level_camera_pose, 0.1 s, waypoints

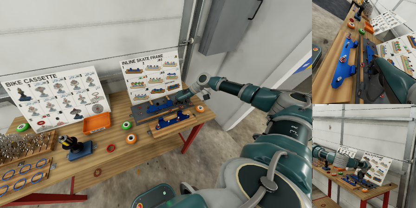R 158 523 447, -1 100 0, -100 -1 0, 17, tips 17 24 106, 17 69 108, 6 43 74, -10 41 66, -22 39 59. Base. Head -23 48. Camera 567, 0 74 67, 100 0 0
R540631362499600500400499500017t500500500i500500500m500500500r500500500l500500500 B500500500 E500500

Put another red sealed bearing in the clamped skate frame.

R541636367500600499400500498016r500500499 E501500
